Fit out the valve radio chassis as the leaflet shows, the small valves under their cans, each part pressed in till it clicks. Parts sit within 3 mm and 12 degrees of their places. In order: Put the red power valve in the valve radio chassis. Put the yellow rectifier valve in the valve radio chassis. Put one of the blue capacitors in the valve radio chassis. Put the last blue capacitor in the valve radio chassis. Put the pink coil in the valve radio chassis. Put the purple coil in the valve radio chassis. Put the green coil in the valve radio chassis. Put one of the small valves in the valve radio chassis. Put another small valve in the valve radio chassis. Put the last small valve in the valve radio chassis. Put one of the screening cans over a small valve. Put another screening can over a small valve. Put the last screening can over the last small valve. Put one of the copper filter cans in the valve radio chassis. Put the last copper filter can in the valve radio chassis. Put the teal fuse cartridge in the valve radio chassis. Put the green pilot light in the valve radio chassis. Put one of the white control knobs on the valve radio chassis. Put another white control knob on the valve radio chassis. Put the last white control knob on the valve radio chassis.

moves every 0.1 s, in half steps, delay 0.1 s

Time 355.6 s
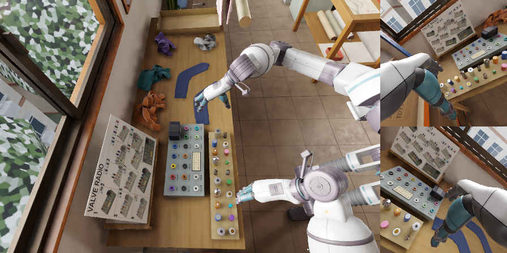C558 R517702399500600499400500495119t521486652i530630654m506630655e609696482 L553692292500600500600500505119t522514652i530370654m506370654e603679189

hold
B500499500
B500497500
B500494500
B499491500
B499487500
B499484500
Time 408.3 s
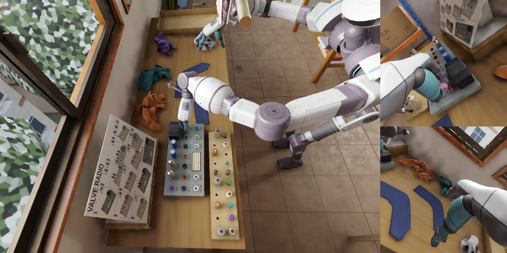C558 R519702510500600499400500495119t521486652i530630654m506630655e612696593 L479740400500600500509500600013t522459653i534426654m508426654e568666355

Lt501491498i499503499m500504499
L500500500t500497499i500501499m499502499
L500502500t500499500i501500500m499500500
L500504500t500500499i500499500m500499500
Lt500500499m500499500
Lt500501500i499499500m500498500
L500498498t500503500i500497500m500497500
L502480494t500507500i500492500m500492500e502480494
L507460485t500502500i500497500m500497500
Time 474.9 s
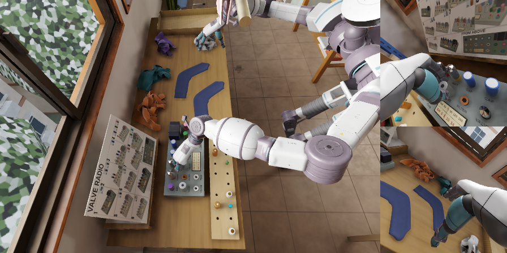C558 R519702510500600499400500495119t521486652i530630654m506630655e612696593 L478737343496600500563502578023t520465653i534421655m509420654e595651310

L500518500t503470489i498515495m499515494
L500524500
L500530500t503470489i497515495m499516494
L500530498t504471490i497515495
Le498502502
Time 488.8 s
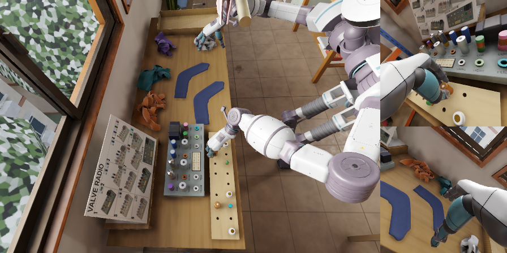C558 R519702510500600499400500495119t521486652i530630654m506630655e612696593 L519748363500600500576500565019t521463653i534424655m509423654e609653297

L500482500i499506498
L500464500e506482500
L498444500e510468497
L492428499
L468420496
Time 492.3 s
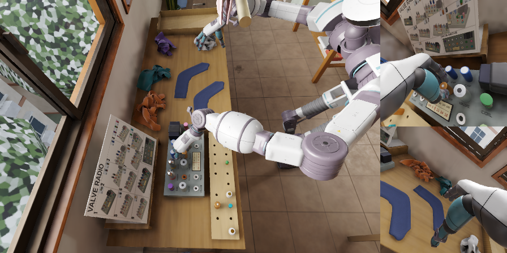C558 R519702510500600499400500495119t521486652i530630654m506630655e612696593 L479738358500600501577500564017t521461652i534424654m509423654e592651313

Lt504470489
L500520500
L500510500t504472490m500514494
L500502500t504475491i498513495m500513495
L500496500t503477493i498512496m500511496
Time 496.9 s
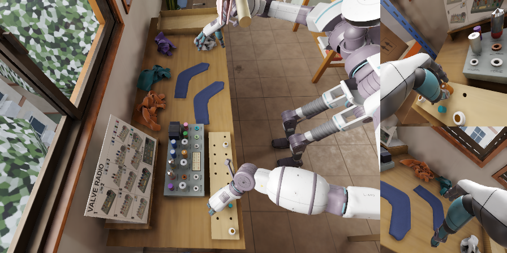C558 R519702510500600499400500495119t521486652i530630654m506630655e612696593 L518748295500600500576500565021t521464654i534423655m509421655e644659278

Lt501489497m500504499
hold
L500496500m500505499
L500480500e502490498
L500458502e508486499
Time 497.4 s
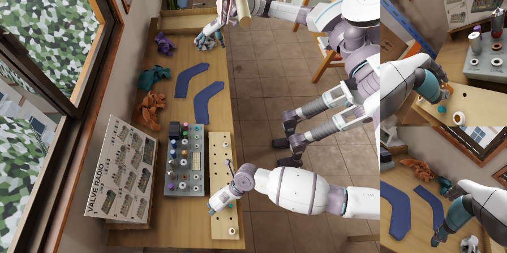C558 R519702510500600499400500495119t521486652i530630654m506630655e612696593 L518748295500600500576500565019t521462653i534423654m509422654e644659278

L494430504e506482500
L487416513e498480502
L461414535e465470515
L434428557e430464529
L409448575e399462546
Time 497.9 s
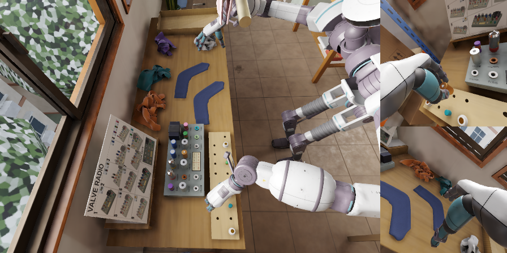C558 R519702510500600499400500495119t521486652i530630654m506630655e612696593 L515731298499600500576500565019t521462653i534423654m509422654e643654279

L400468584e388468557
L398482588e390476562
L404490583e397482566
L417498572e412492561
L432506559e430494553
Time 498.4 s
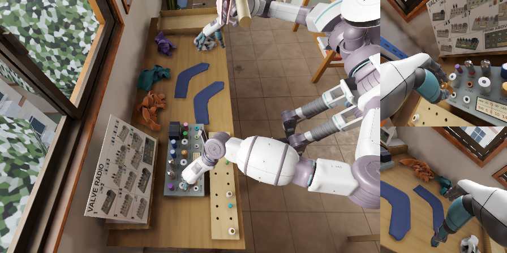C558 R519703510500600500400500495119t521486652i530630654m506630655e611696593 L490723319501600500576499565019t521462653i534423654m509422654e616647293

L453520540500502502500
L472526522
L488518507
L498506500
hold
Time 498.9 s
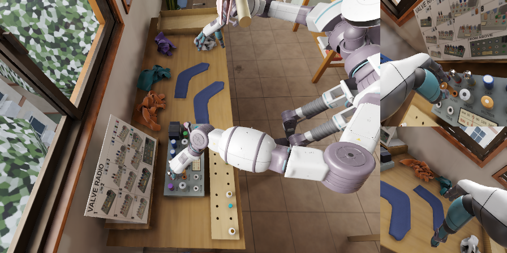C558 R519703510500600499400500495119t521486652i530630654m506630655e612696593 L478727329500600500577500564019t521462653i534423654m509422654e604647303

hold
L500518500
L500536500498500500500
L500544500
L498536500
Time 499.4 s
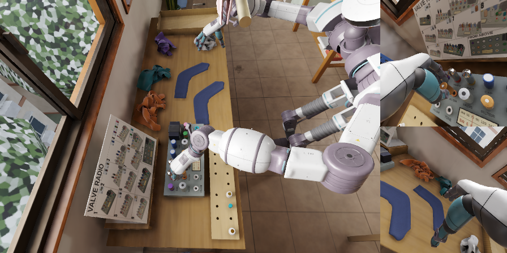C558 R519702510500600499400500495119t521486652i530630654m506630655e612696593 L478730329500600500577500564019t521462653i534423654m509422654e603649302

L500528500
L500518500
L500512500e496496502
L500508500e496496504
L500504500
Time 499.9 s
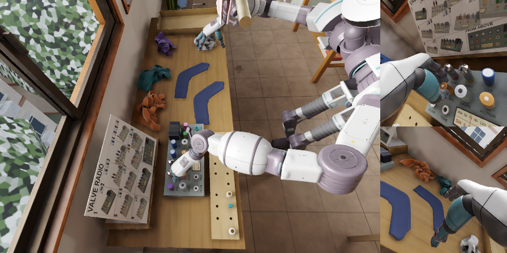C558 R519702510500600499400500495119t521486652i530630654m506630655e612696593 L478737329500600499577501564019t521462653i534423654m509422654e602652303

hold
L500500500
hold
L500502500t502487497i499507498m499507497
L500510500t503477493i498512497m499512495
L500518500t504470489i498515495m499515493
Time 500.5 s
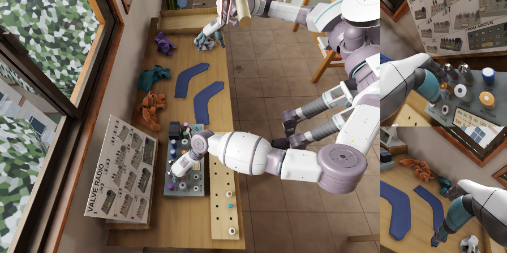C558 R519702510500600499400500495119t521486652i530630654m506630655e612696593 L478738329500600499577501564019t521462653i534423654m509422654e602652303

L500524500
L500528500t504470489i497516495m499515494
L500530498i497515495
Lt504470489
L500518498
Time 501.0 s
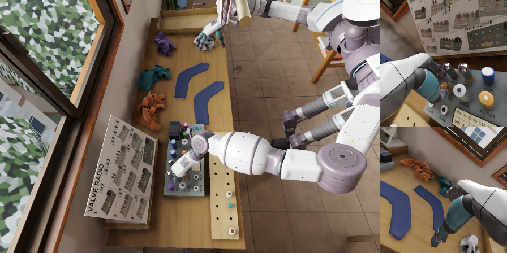C558 R520702511500600499400500495119t521486652i530630654m506630655e612696593 L478739329499600499577501564016t521461652i534425654m509423654e602653303

L500510498t504472490m499513495
L500502498t503476492i497513496m500512496
L500496500t503478493i497511496m500511496
L500494500t503480494m500510496
Lt502482495i498510497m499509497
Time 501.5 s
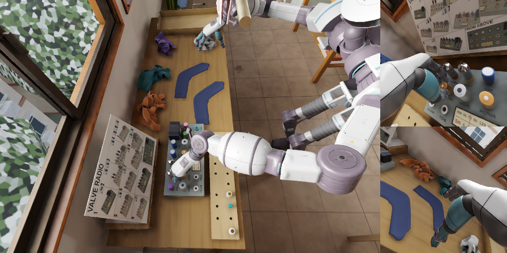C558 R519702510500600499400500495119t521486652i530630654m506630655e612696593 L478738329500600499577501564017t521461652i534424655m509423654e602653303

Lt502484495i498509497m500508497
Lt502484496
Lt501488497i499506498m500506498
L500498500t500496499i500502499m500502499
L500500500t500500499i500499500m499500500
L500502500t500501500m500499500
L502498500i500499500
L504480498t500501500i500499500m500499500e502484498
L508460495t500502500i500497500m500497500
L527446486t500504500i500496500m500496500
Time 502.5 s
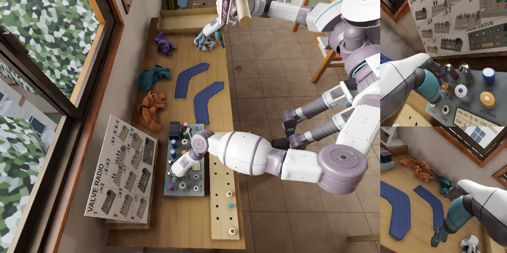C558 R519702510500600499400500495119t521486652i530630654m506630655e612696593 L478735329500600499577501564022t521464653i534422655m509421655e603652303

L550452470t500501500i500498500m500499500
L573468452e572490446
L592492441t501498500i499501500e592498437
L605512436502498498500e597512436
L607520434e608520438
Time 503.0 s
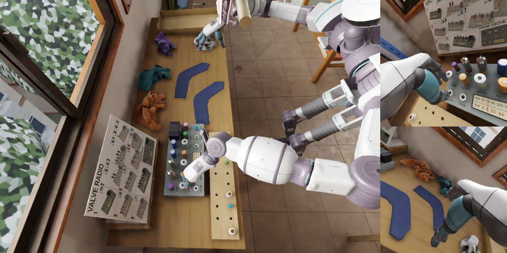C558 R519702510500600499400500495119t521486652i530630654m506630655e612696593 L495727318499600499577501564025t521465653i534419655m508419655e618648292

L607526434e610524444
L605528434m501500500
L602532438
L594538443
L575546452
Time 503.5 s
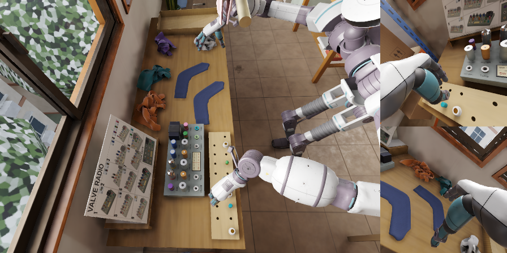C558 R519702510500600499400500495119t521486652i530630654m506630655e612696593 L523734302499600500576501565025t521465653i533419655m509419655e647656278

L556552466
L533548479
L513540491
L504524498
hold
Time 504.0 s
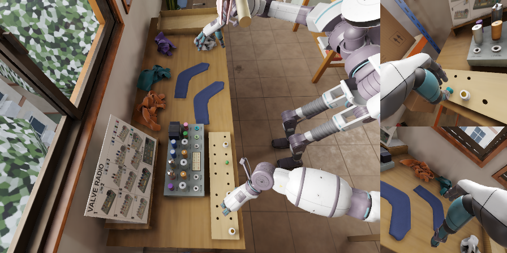C558 R519702510500600499400500495119t521486652i530630654m506630655e612696593 L534746295500600500576500565025t521465653i533419655m509419655e660662274

hold
hold
L500516500e494492498
L500534500t500499500i500503500m500502500e488496503
L498540500t500496500i500506500m500505500
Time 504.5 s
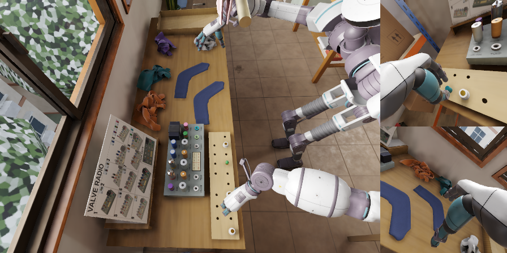C558 R519702510500600499400500495119t521486652i530630654m506630655e612696593 L534748295500600500576500565025t521465653i533419655m509419655e659662274

L500536500i500506500m500505500
L500520500t500496501i500506500m500506500
Lt500496501i500506500m500506500
L500500500t500496500i500506500m500506500
Lt500494500i500507500m500506500
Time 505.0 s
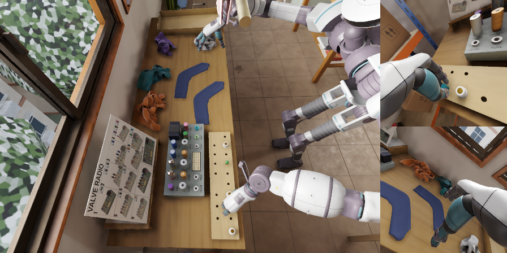C558 R519702510500600499400500495119t521486652i530630654m506630655e612696593 L534754295500600500576500565011t522460654i534428655m509427655e657662275

Lt500496499i500502499m499502499
Lt500491498i499503498m499503498
Lt501487496i499504498m499505497
Lt501486496i499506498m500506497
L500498500i499507498m500507497
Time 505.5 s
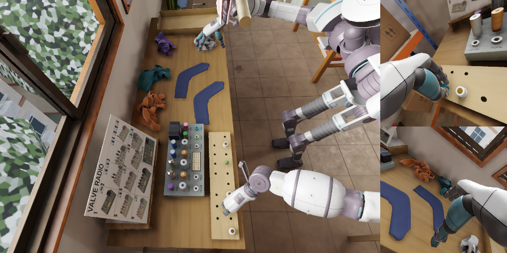C558 R519702510500600499400500495119t521486652i530630654m506630655e612696593 L534754295500600500576500565007t521457654i534430655m509428655e657662275

L500480500
L500456502
L498430506
L493416519
L480416554500498500500e475476508
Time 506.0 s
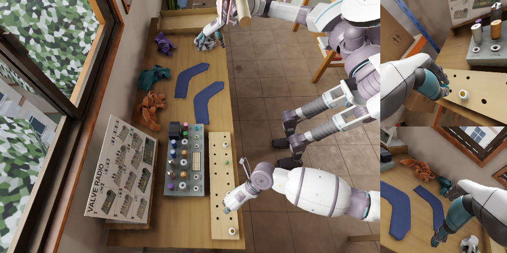C558 R519702510500600499400500495119t521486652i530630654m506630655e612696593 L533744296500600500576500565007t521457654i534431655m509429655e659662274

L467432591e443464514
L457456616e414462525
L453478626500498498500e398462534
L452490628e389468542
L452492630500498500500e389472548
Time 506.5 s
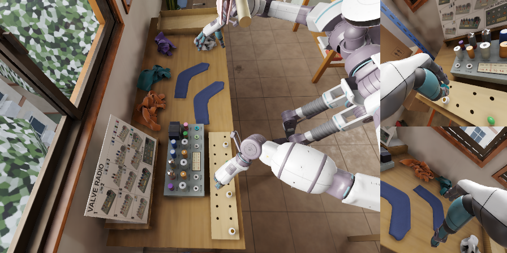C558 R519702510500600499400500495119t521486652i530630654m506630655e612696593 L524731322500600500575500566007t521457654i534431655m509429655e644654279

L454494630500498500500e392472554
L454492630e392472562
L453492628500498500500e393476570
L453494628e396478578
L453494628500498500500e398484584
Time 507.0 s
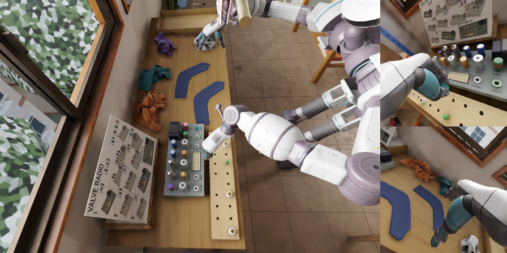C558 R519702510500600500400500495119t521486652i530630654m506630655e612696593 L511729356500600500574500567007t521457654i534431655m509429655e615647294

L453492628e404488587
L453492628502498500500e411486593
L459502623e417496595
L462502609500498502500e432502583
L469510589e443508574
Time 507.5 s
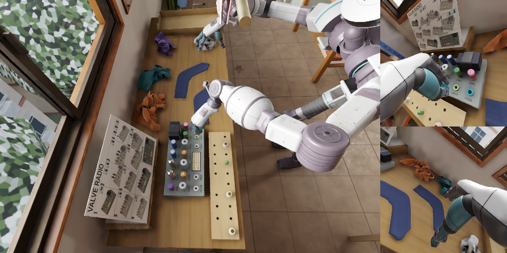C558 R519702510500600500400500495119t521486652i530630654m506630655e611696593 L499728389500600500573500569007t521457654i534431655m509429655e590643317

L480526558e462514551
L486526533
L495520512
L498508502
hold
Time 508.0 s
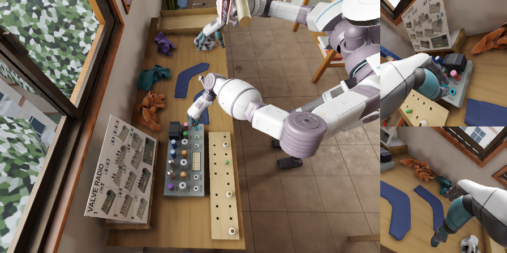C558 R519702510500600499400500495119t521486652i530630654m506630655e612695593 L495733400500600500572500569007t521457654i534431655m509429655e581646330

hold
L500516500
L498534500
L498544500
L496536500e493514509
L498528500
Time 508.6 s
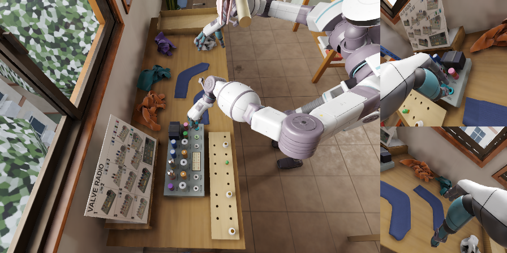C558 R519702510500600499400500495119t521486652i530630654m506630655e612695594 L495738400500600500572500569007t521457654i534431655m509429655e580649330

L500518500500500500500
L502512498t502487496
L500508498
hold
L500502500
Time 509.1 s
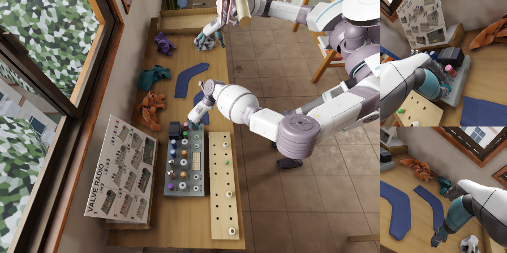C558 R519702510500600499400500495119t521486652i530630654m506630655e612695593 L495743400500600500572500569007t522457653i534431655m509429655e580651331

hold
hold
L500510500t503480493i497511496m499511495
L500520500t504469488i496516493m498516492
L500524500t504468487i496517493m498517492
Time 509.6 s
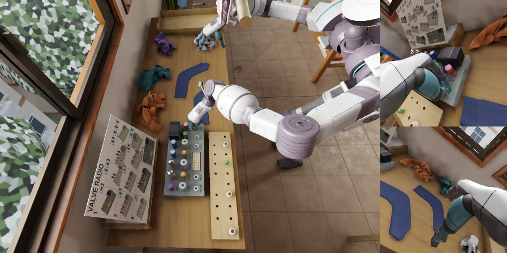C558 R519702510500600499400500495119t521486652i530630654m506630655e612695593 L495744400500600500572500569006t522457653i534431655m509429655e579652331

L500528500m498517492
L500528500m499517492
Lt504469487m500516493
L500516498
L500508498t504471488i497514494m500515493e500496500
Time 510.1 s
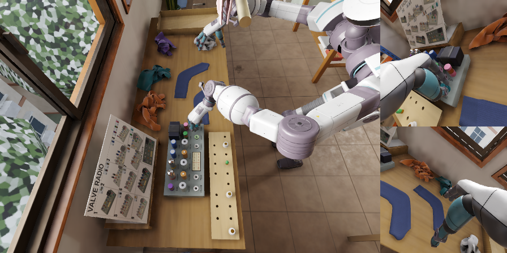C558 R520702510500600499400500495119t521486652i530630654m506630655e612695593 L495745400499600500572501569004t521455653i533432654m508429654e579653331

L500502500t502478492i498511496m500512495e502492498
L500498500t502484495i498508497m500509496
Lt501488497i498506498m500508497
L498498500t501491497i498504498m500506497
Lt500493498i499503499m500505498
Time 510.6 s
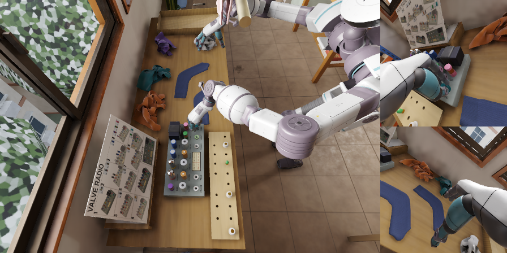C558 R519702510500600499400500495119t521486652i530630654m506630655e611696593 L495744400500600500572500569005t522456653i534432655m509428655e579652331

Lt500494498i499503499m500504498
Lt500496499i499502499m500503499
L500500500t500499500i500501500m500501500
L500504500t500499500i500499500m500499500
Lt500500499
Lt500501500i500499500m500499500
Li500499500m500499500
L502498498t500503500i500497500m500497500
L506482494t500506500i500490500m500493500
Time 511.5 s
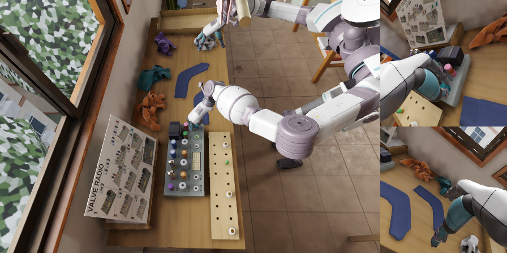C558 R519702510500600499400500495119t521486652i530630654m506630655e611696593 L495745400500600500572500569010t521459653i534429655m509426655e579652331

L515462483t500501500i499495500m500498500
L533458459t500502500i499494499m500498500e531474458
L549466436t500504500i500496500m500497500e547474438
L566480415t500503500e566482417
L577492400i500498500e579496406
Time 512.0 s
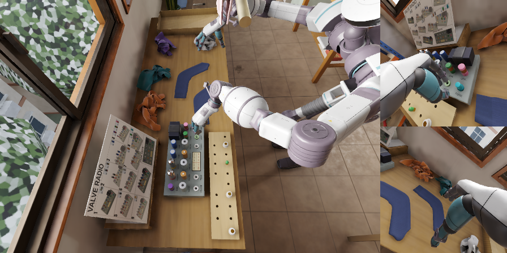C558 R519702510500600499400500495119t521486652i530630654m506630655e612696593 L503736390499600500572501569023t521464653i534420655m509421655e586647322

L580496394e589500405
L582500392500498498500e597506406
L584508395e602512412
L577506400e604512420
L568520413e595520433
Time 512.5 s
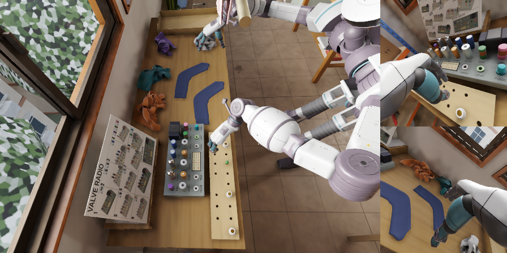C558 R519702510500600499400500495119t521486652i530630654m506630655e612696593 L524736363499600500572500570025t521465653i533419654m509419655e610648297

L553530430e573524452
L533538455e542524473
L516534479e515512491
L507528491
hold
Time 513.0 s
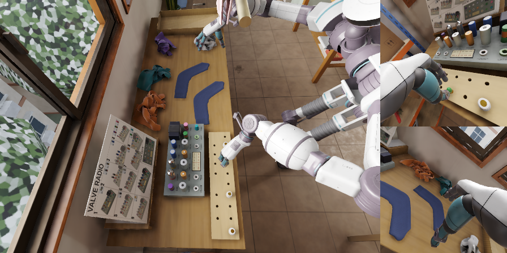C558 R519702510500600499400500495119t521486652i530630654m506630655e612695594 L535744349500600500572500570025t521465653i533419654m509419655e627653286

hold
hold
L500510500
L500522500
L500532500
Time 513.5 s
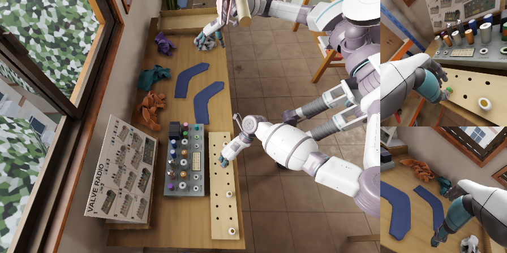C558 R519702510500600499400500495119t521486652i530630654m506630655e612695594 L534746349500600500572500570025t521465653i533419654m509419655e627654286

L500536500t500497500i500501500m500503499
L500532500t500494500i500504500m500506499
L500524500
L500514500t500495500i500504500m500505500
Lt500495500i500504500m500504500
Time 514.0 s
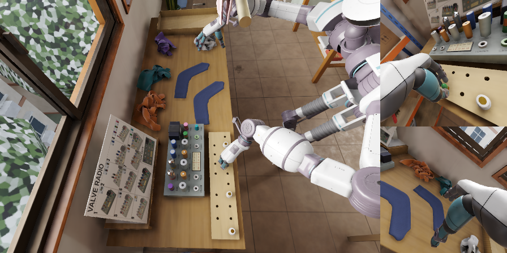C558 R519702510500600499400500495119t521486652i530630654m506630655e612695594 L534754349500600500572500570015t521459653i533422654m509424654e625657287

Lt500495500i500504500m501504500
Lt500495500i500505500m500505500
Lt500501500i500505500m500499500
Lt500496499i500501500m500502499
Lt501491497i499502499m500503498
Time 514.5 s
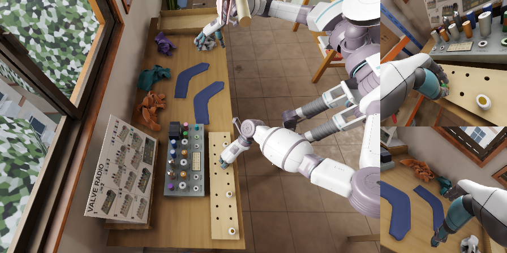C558 R519702510500600499400500495119t521486652i530630654m506630655e612695594 L534754349500600500572500570010t521458654i534427655m509427655e625657287

Lt501489497m500504498
L500496500
L500478500i499504498m500505498e504486498
L500456500e510480495
L496430504t500491497m500506498e512472497
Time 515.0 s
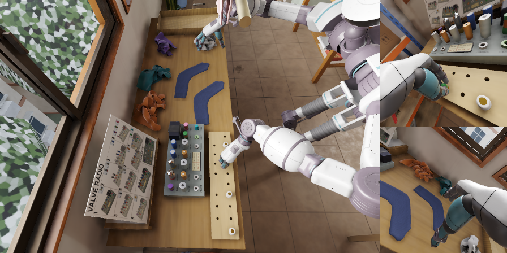C558 R519703510500600499400500495119t521486652i530630654m506630655e612696594 L534751349500600500572500570008t522455653i533426654m509427654e625656287

L485414515e502466502
L459416539e462460527
L431428565500498498500t501489497i500505499m499506498
L410448583500496500500t501488497
L403474592500494498500t501489497e390472587
